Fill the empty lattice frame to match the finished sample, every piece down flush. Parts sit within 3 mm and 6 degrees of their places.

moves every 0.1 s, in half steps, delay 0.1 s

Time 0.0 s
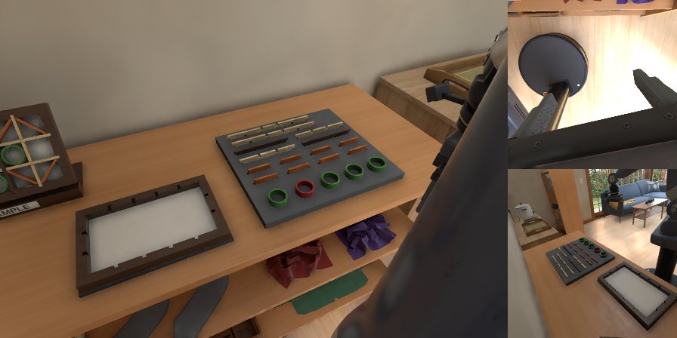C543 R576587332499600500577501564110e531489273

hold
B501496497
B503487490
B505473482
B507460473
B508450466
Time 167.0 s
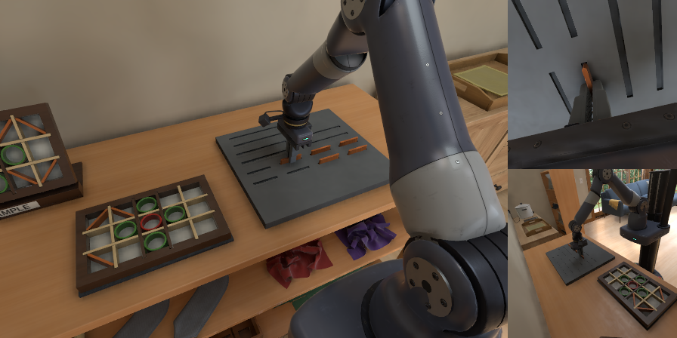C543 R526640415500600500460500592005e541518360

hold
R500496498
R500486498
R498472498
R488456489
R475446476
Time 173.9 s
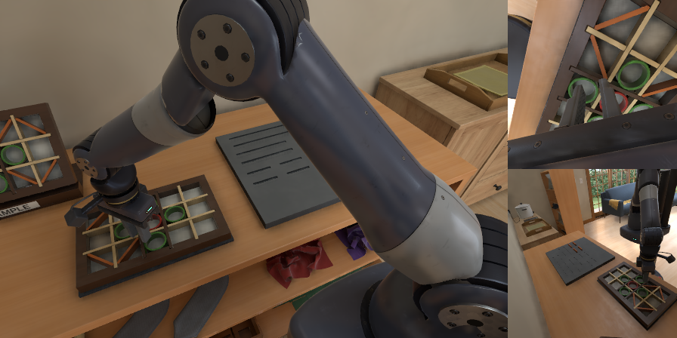C543 R442631346500600500410500543022e500514321

R596498557500516500500
R594498554500516500500
R594498556500516498500
R594500556500514498500
R596500557500516500500
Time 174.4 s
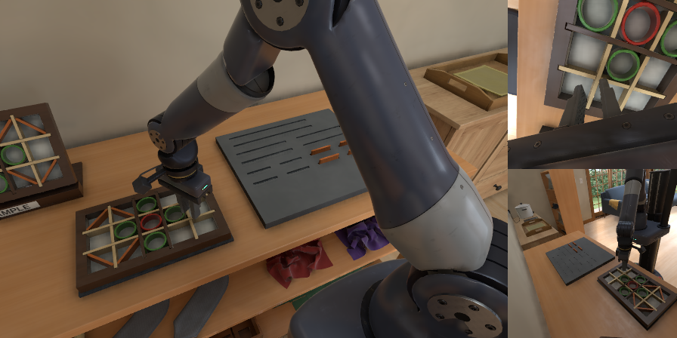C543 R464631360500600499417500555022e510509328

R594498554502516500500
R594498554502516498500
R594498556500516498500
R596500557500516500500
R592500556500516500500
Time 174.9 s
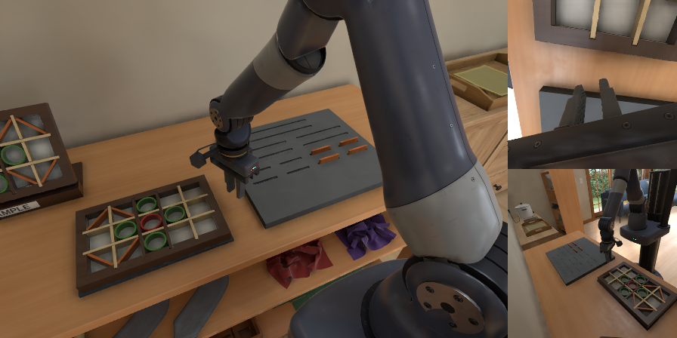C543 R490631375500600500426500567022e523505336

R594498554500516498500
R594498556500514498500
R594498554500514500500
R594500556502516500500
R594500556502516498500
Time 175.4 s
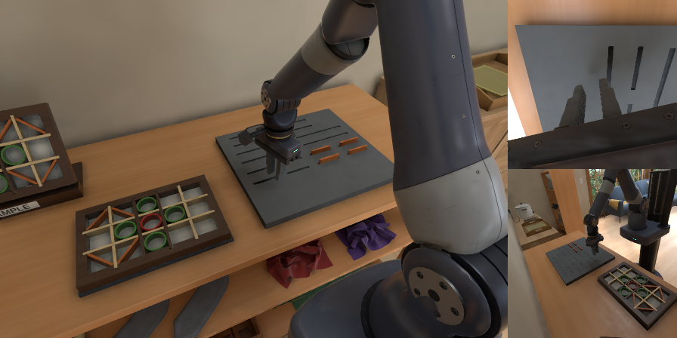C543 R517631392499600499438500578022e539505346

R594498556500516498500
R594498554500516498500
R594500554500516500500
R590502553500516500500
R576506546502516498500
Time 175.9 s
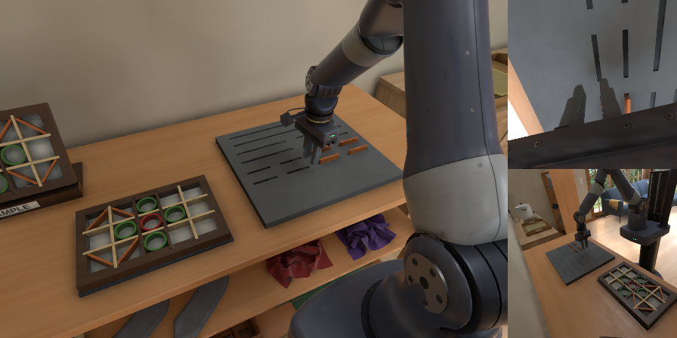C543 R540631406499600499449500586022e550508352

R558508534502516498500
R538510521500512498500
R522512511500508500500
R507508504
R502502500500502500500
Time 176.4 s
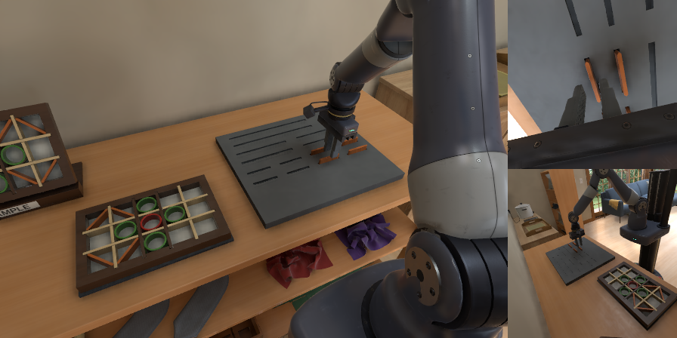C543 R554634415500600500460500591022e557512358

hold
hold
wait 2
R498498498
R497498495
hold
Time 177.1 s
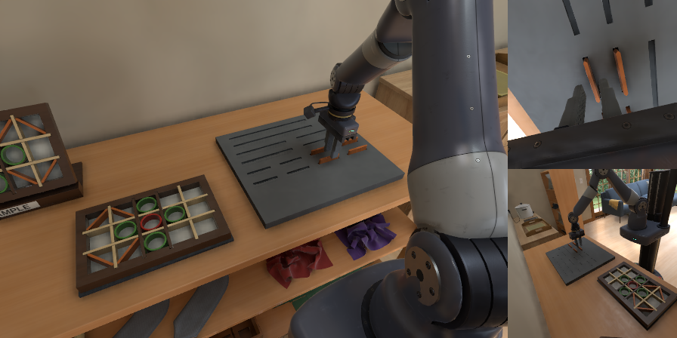C543 R554634415500600500460500592022e557513358

hold
hold
R500516500
R500532500
R500530500
R500516500
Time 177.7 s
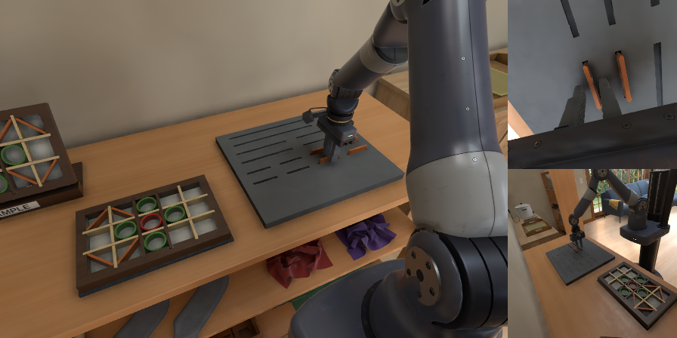C543 R554639415500600499460500592022e557515360

R500506498
hold
hold
hold
R502500498500500500478
hold
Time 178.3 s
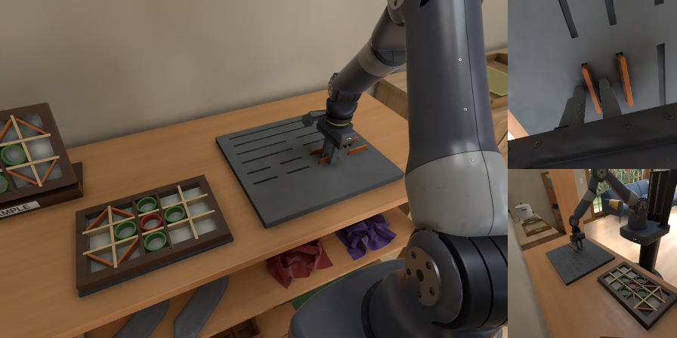C543 R554640415500600500460500592017e557516361

hold
R500498500
hold
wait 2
R500496498
R500484498
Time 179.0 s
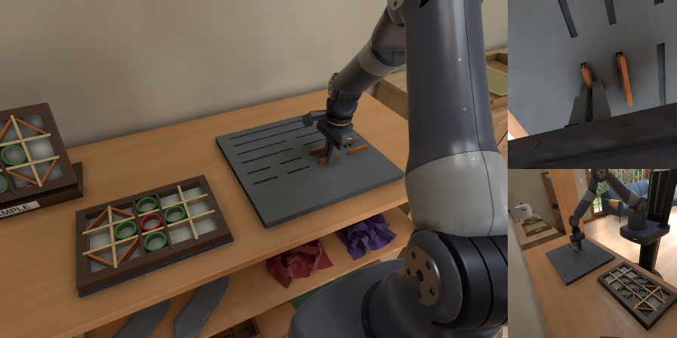C543 R554640415500600500460500592005e557516361

R498470498
R485456493
R466448486
R438456476500494500500
R415470468500490500500
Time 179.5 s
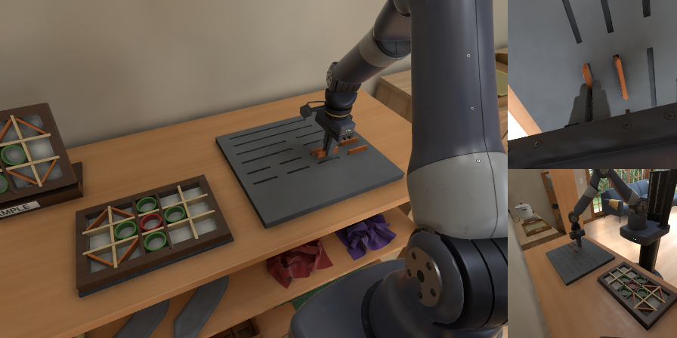C543 R550632414500600500460500592005e555511356

R401484465500484500500
R399494465500480502500
R400498463500480502500
R400500463500480502500
R399500465500480500500
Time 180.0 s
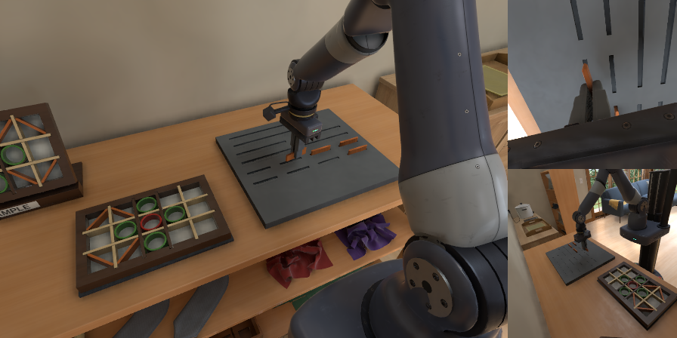C543 R522627404500600500446500584005e540507348

R399500465500480500500
R400498463500480502500
R400498463500478502500
R401498465500480502500
R400498463500480502500
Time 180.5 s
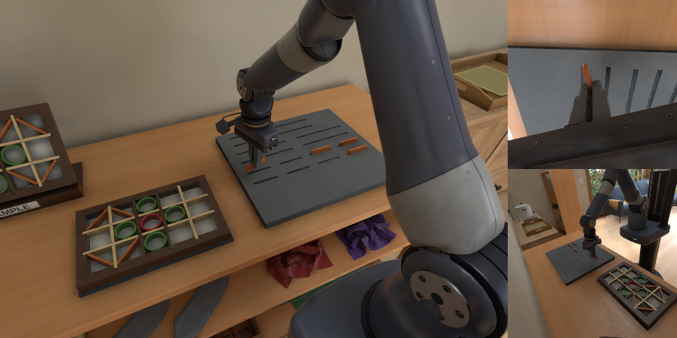C543 R494628394500600500430500571005e525509343

R402498463500480500500
R399498465500480500500
R399498465500480502500
R402500463500480502500
R400502463500478502500
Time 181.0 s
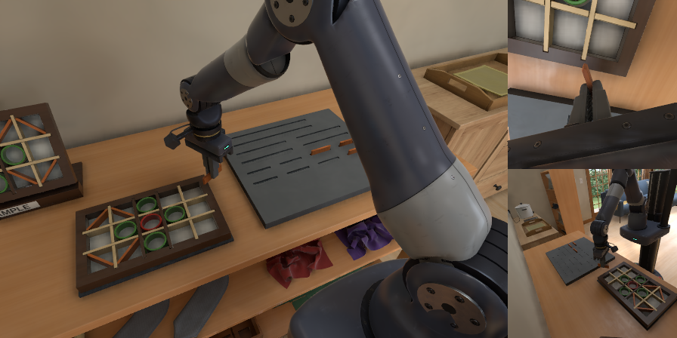C543 R469627385500600499419501559005e514513339

R405508466500480500500
R424518473500480500500
R445526479500480502500
R472524489500484502500
R491520496500488502500
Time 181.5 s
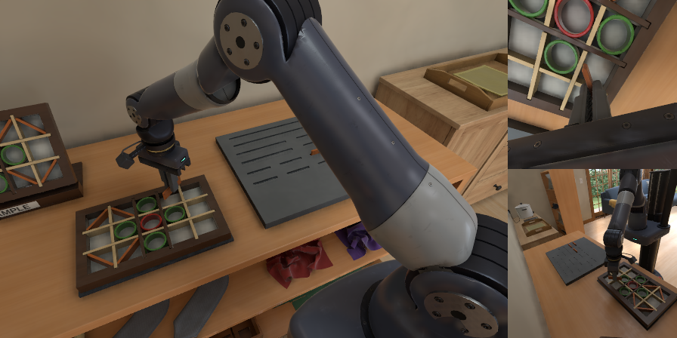C543 R445632377500600499408501540005e500524336

R498512498
R500506498
R502500498502500500500
hold
hold
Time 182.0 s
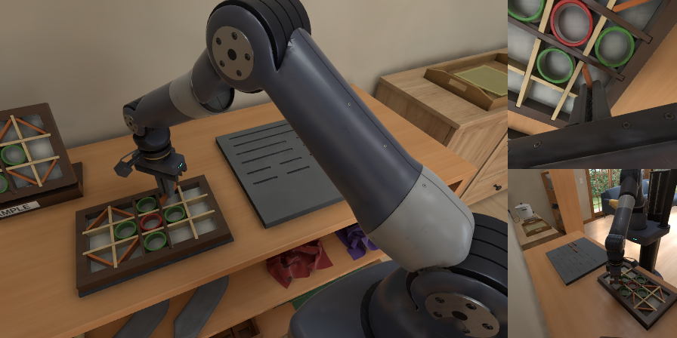C543 R444635376500600499407500537005e499525337

R502498500
hold
R502502500
R502504500
R502508500
R502508500
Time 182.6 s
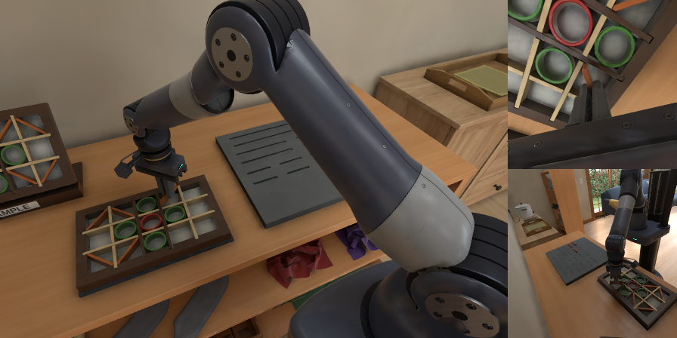C543 R444636377500600500407500537005e499526337

R502510498
R502510498
R502510498
R502508498
R502508498
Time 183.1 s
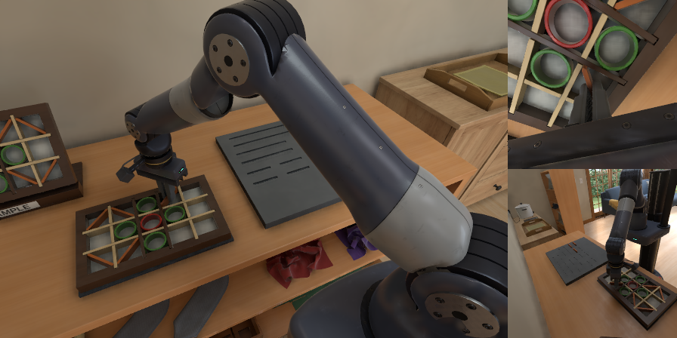C543 R444639377500600500407500537005e498527337

R502510500
R502510500
R502506498
hold
hold
R502500498500500500517
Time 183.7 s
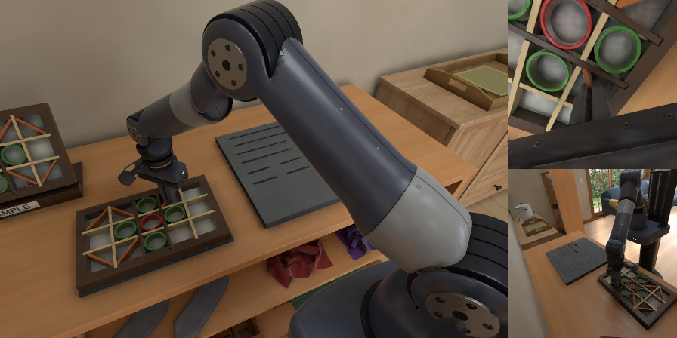C543 R444641377500600500407500537005e497529338

hold
R502498498
R502490498
R504470499
R508452502
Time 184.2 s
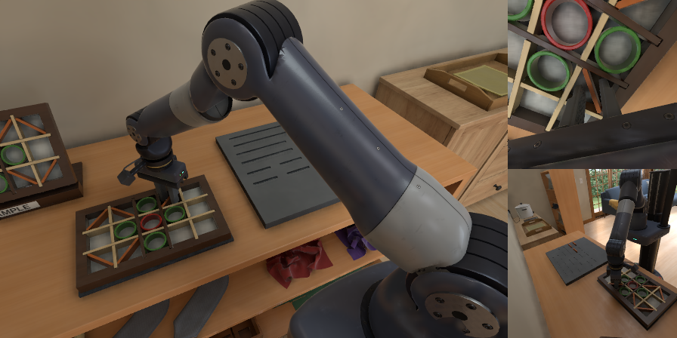C543 R444640377500600500407500537022e498528338

R528452512500504500500
R554466523500510500500
R576480534500514500500
R590490539500518500500
R595496542500520500500
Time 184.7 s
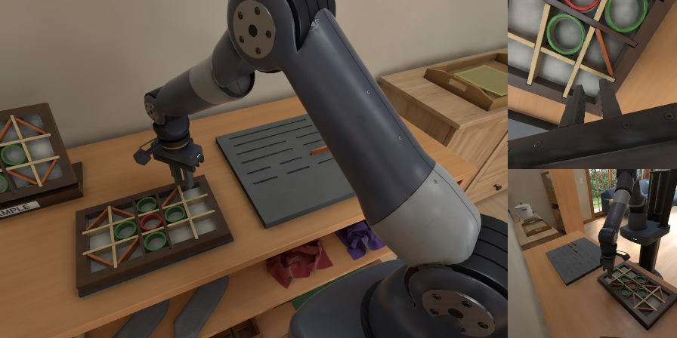C543 R457631382500600500410500544022e505520338

R595498540500518500500
R594498540500518500500
R595498542500520498500
R595498542500518498500
R593498542500518500500
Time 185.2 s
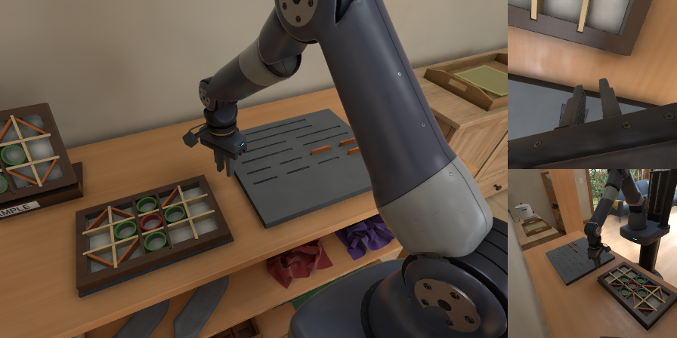C543 R482631394500600500420500560022e518514345

R595498540500518500500
R595500540500518500500
R594498540500518500500
R593498542500520498500
R593498542500520498500
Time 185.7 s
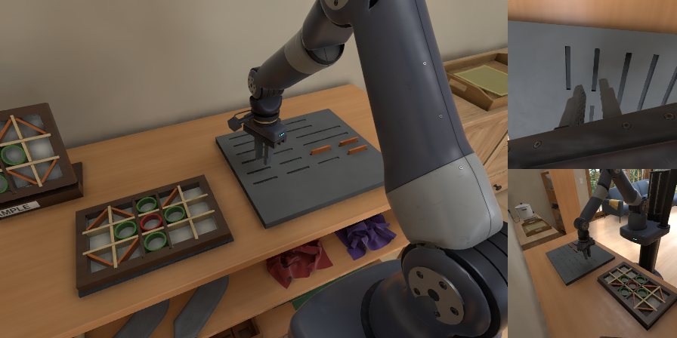C543 R507631406499600499431500573022e532512351

R595500542500518500500
R595498542502518500500
R594498540502518498500
R594500540500518498500
R590502539500518500500
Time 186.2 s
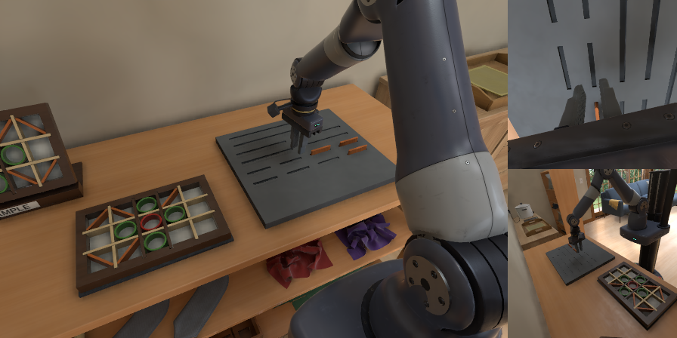C543 R533631417500600500445500584022e545513357

R578504534500520500500
R562508526500518498500
R539512517500514498500
R521512509502510500500
R510506502502506500500
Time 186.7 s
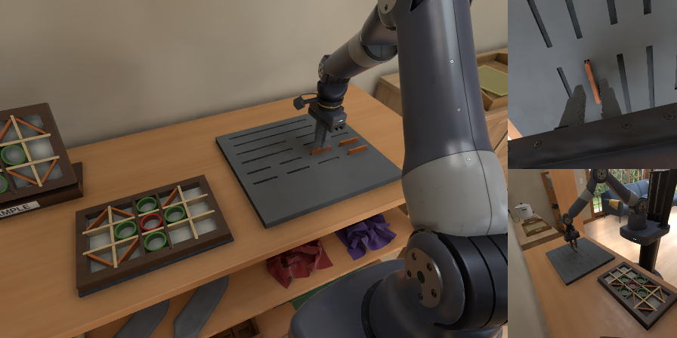C543 R549634425500600500459500591022e554518362

hold
R500498498
hold
R500502498
R500516498
R500530498498500500500
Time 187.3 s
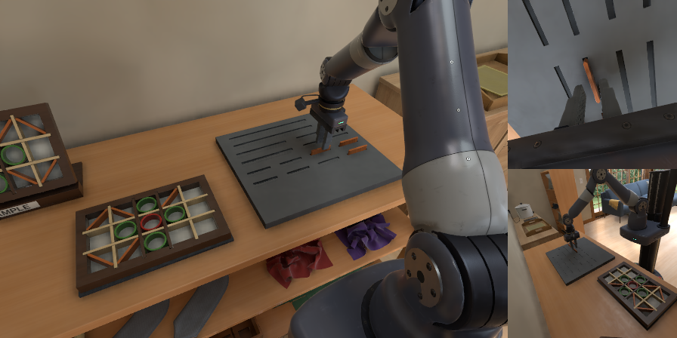C543 R550635425500600500460499592022e555518363

R500528500
R500518500
hold
hold
hold
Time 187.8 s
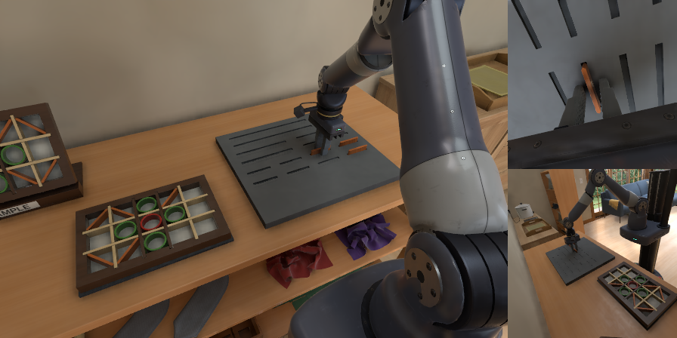C543 R550640425500600499460500592022e554522365

R500498498500500500478
hold
hold
hold
hold
hold
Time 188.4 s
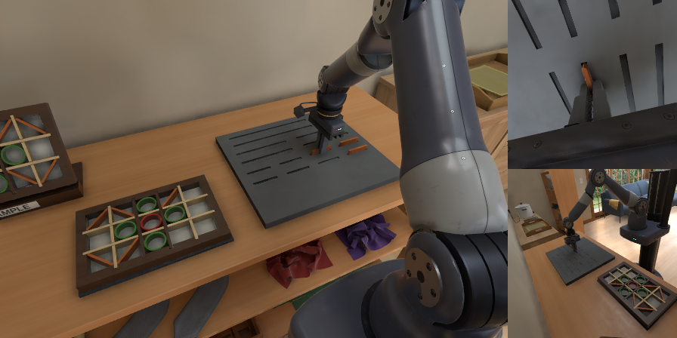C543 R550640425500600499460501592005e554522365

hold
R500498498
R500486498
R499470496
R489454487
R473446475
R448454457500504500500
R425470440500510500500
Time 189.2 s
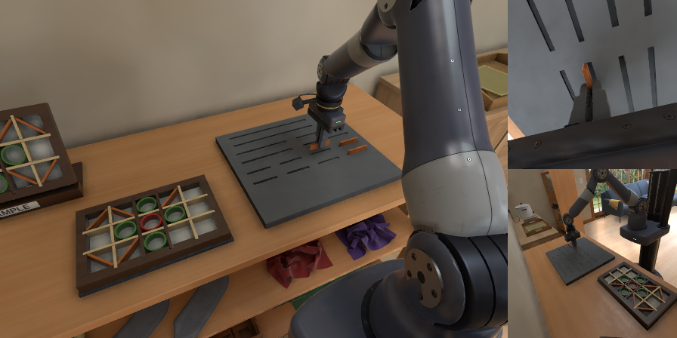C543 R547632423500600500460500592005e553516360

R415486432500516502500
R414494429500520502500
R415498430500520500500
R414500429500520500500
R414500429500520502500
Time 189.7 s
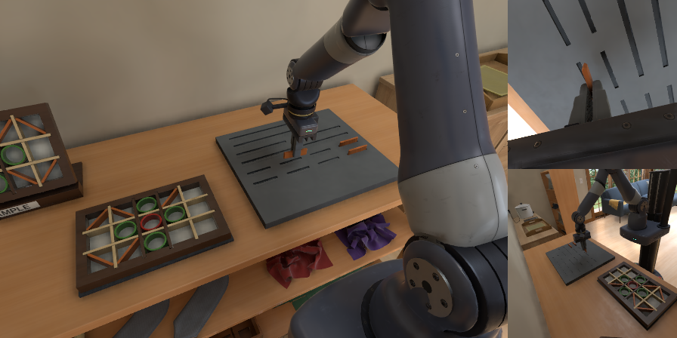C543 R525628405500600500474500597005e542507349

R414498429500520502500
R414498429500520502500
R414500429500520502500
R415498432498520502500
R414498429498520500500
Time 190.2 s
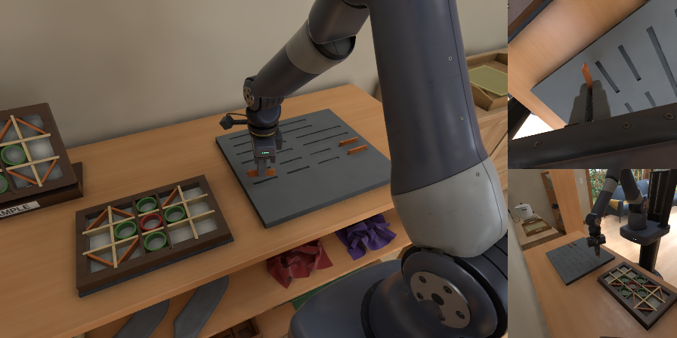C543 R499628384500600500495500600005e528504338

R414498429500520500500
R414500429500522502500
R415498432500522502500
R414500429500520502500
R414502429500520502500
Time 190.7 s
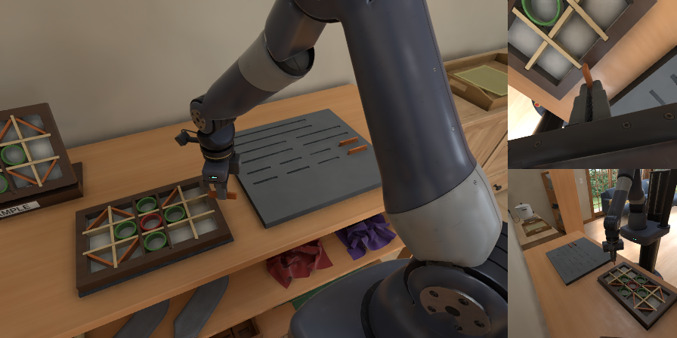C543 R475628365500600500515500599005e516505328

R419508432498520502500
R434516446498520500500
R453524463500520502500
R476526480500516502500
R492522492500512502500
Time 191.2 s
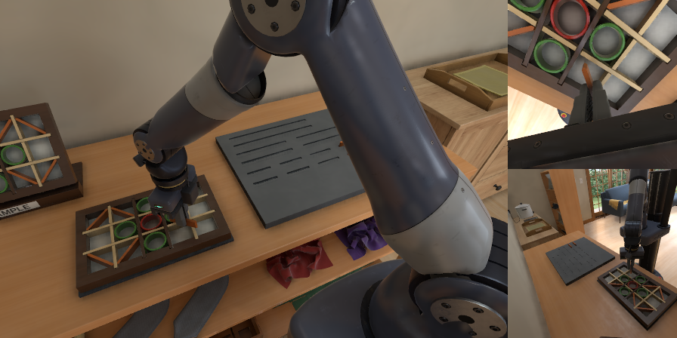C543 R457631351500600500531500595005e506509323

R498514498
R502506498500502500500
hold
hold
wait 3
R504498501
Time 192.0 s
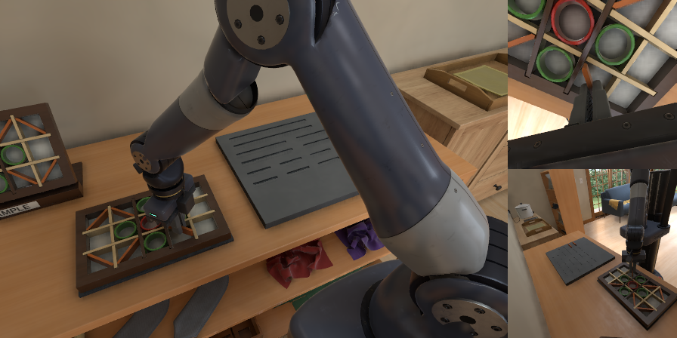C543 R456635350500600499537500593005e504511323

hold
hold
hold
R502500500
R502504500
R502508500
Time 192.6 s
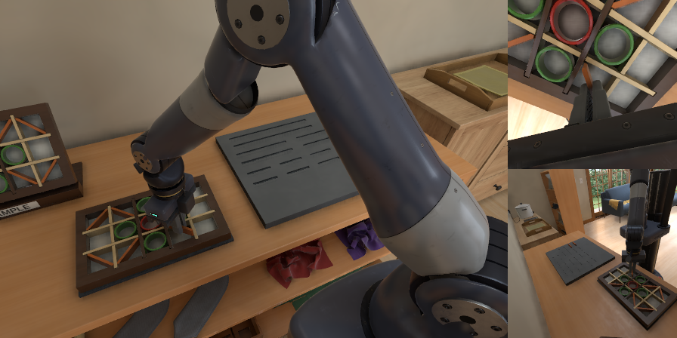C543 R456635350500600499537500593005e504511323

R502510500
R502510500
R502510500
R502510498
R502510498
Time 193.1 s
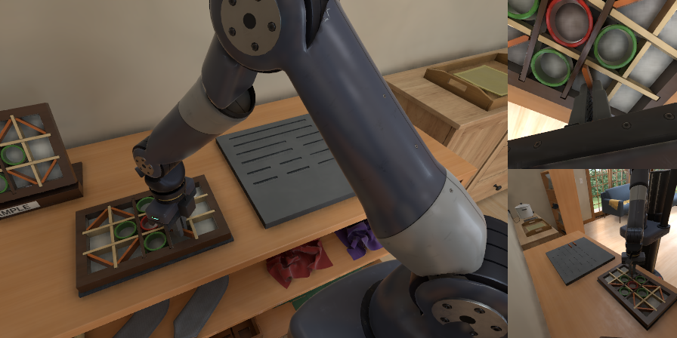C543 R456639350500600499537500593005e503514325

R502510498
R502508500
R502508500
R502508500
hold
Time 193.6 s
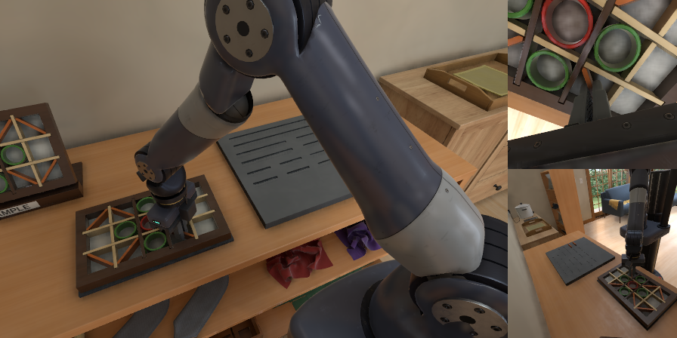C543 R456641350500600499537500593005e501515325

hold
R502502498500500500517
R502500498
hold
R502492500
R502470500
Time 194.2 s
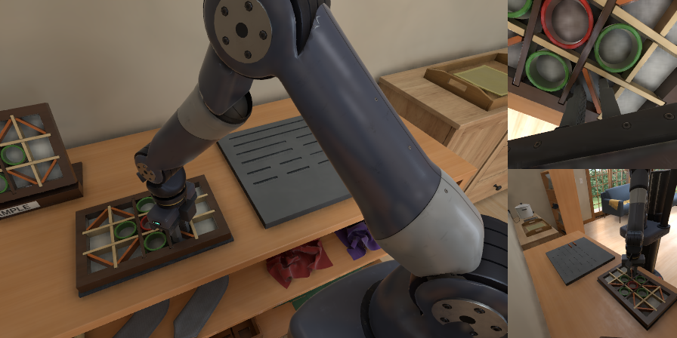C543 R456641350500600499537500593022e501515325

R508450502
R527452514502496500500
R551466530500492500500
R572480543500488500500
R587490551500486500500
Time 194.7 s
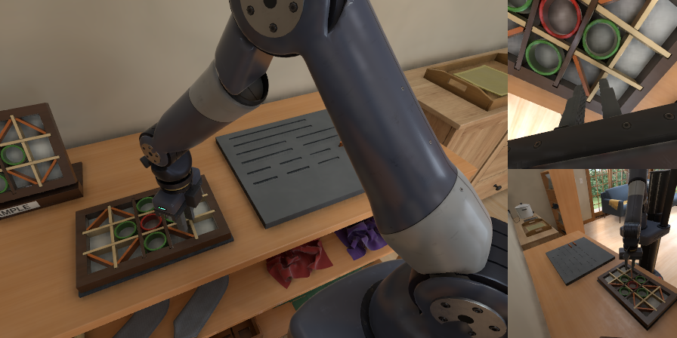C543 R462632354500600500534500594022e508509325

R592496556500484500500
R592500556500484500500
R594500554500484498500
R592498554502484498500
R592498556502484498500
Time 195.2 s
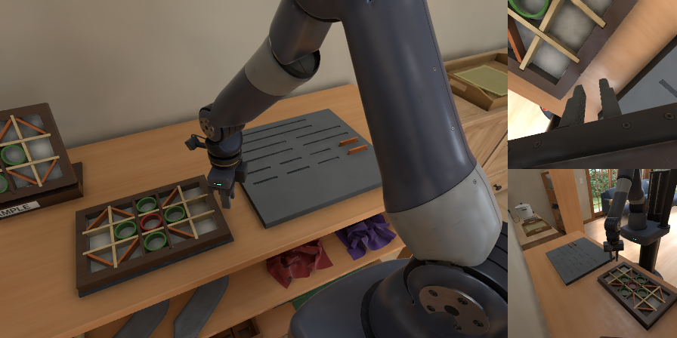C543 R488631370500600500518500598022e524504334

R592500554500484498500
R592500556500484500500
R592500556500484500500
R592498556500484498500
R592498554500484498500
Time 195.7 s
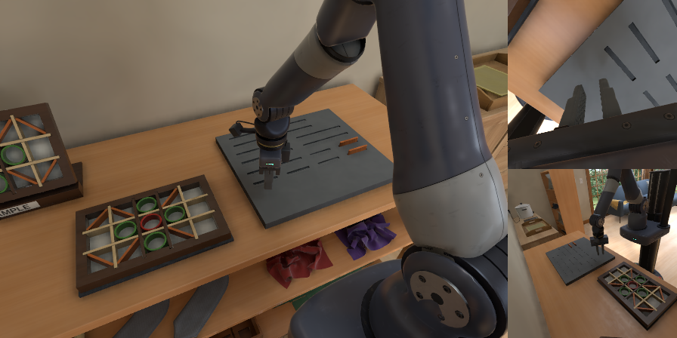C543 R513631385500600500503500600022e537503342

R592500554502486500500
R590500553502486500500
R590498553500484498500
R590498555500484498500
R592500556500484498500
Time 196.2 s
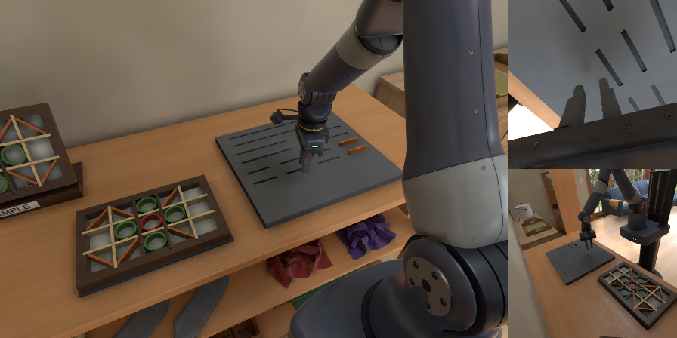C543 R535631399500600500490500600022e547505348

R592500554500484498500
R590498553500484498500
R590498553502484500500
R590500553502484500500
R587502552500486498500
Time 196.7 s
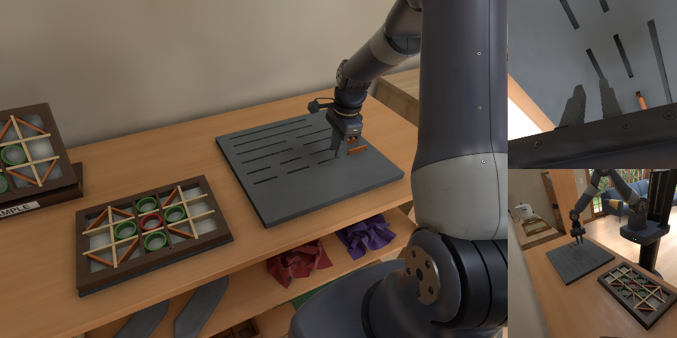C543 R559631414500600500475500597022e560511356

R574504544500486498500
R558508534500484500500
R538512521500488500500
R520512511500492498500
R507506504502496498500
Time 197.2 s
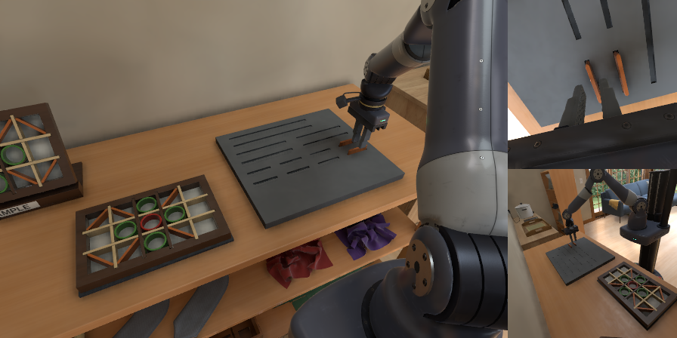C543 R577633425499600499462500593022e569518362

R500502500502498500500
hold
hold
R500498498
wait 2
R498498498
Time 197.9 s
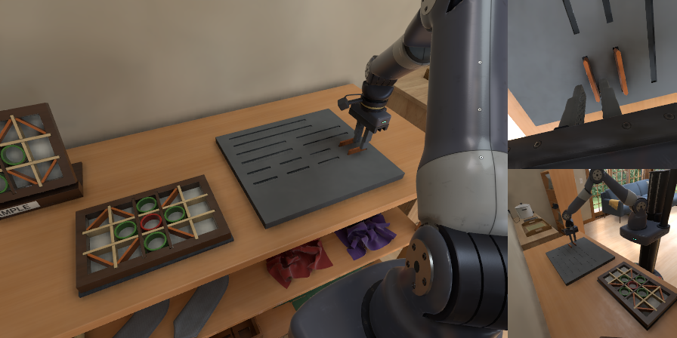C543 R578634426500600500460500592022e570519363

hold
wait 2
R500514498
R500530500
R500530500
R498518498
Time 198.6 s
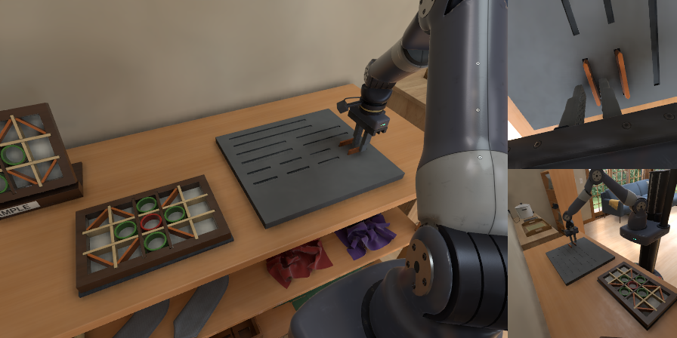C543 R578638426500600500460500592022e570521364

R498506498500500500500
hold
hold
hold
R500498498500500500478
hold
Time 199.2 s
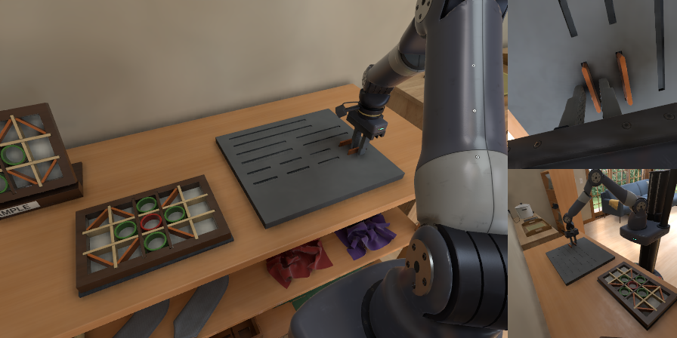C543 R578640426500600500460500592021e570522365

hold
hold
hold
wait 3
R500486498
R498470498
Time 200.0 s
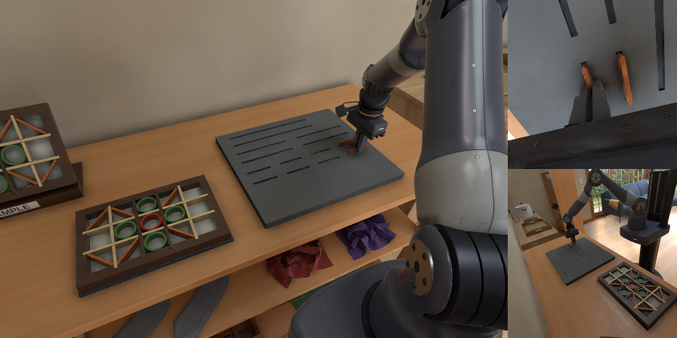C543 R578640426500600500460500592005e570522365

R485454493
R466446486
R437454478500504500500
R415470468500510500500
R402486463500514500500
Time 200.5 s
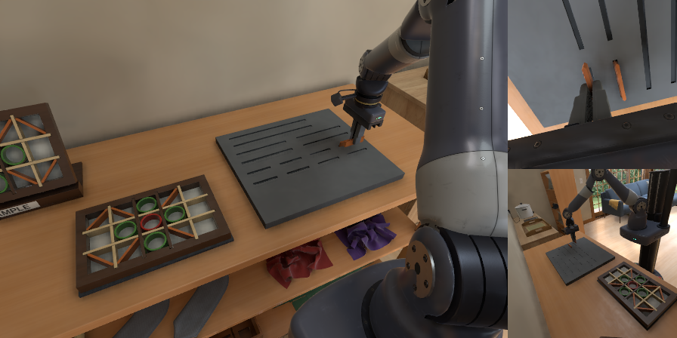C543 R570629423500600500461500592005e566514359

R400496463500518502500
R402498463500518502500
R400498463500518502500
R400498463500518500500
R400500463500518500500
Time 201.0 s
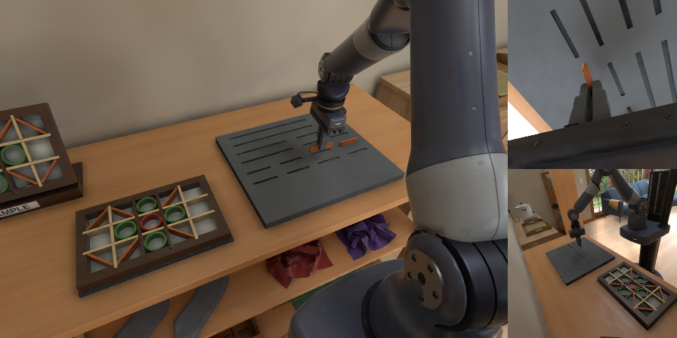C543 R540627412500600500478500598005e549508352

R402500463500518502500
R400498463500520502500
R399498465500520502500
R400498463500518500500
R400500463500518500500
